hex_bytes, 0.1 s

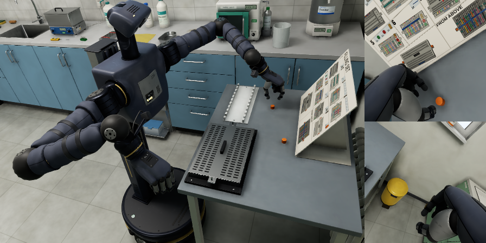R -131 624 506, 0 100 0, 86 0 -52, 5, tips 15 33 124, 16 61 125, 6 44 74, -10 40 66, -21 39 59. L 338 764 1094, 0 100 0, -96 0 29, 19, tips 15 -23 125, 15 -71 125, 6 -44 74, -10 -40 66, -21 -39 59. Base. Camera 1707, -8 61 79, 99 13 0

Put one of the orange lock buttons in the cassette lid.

800800800800800800F2E800800800800800800800800800800800800800800800807801825800800800CC9800800800800800800800800800800800800800800800800800800
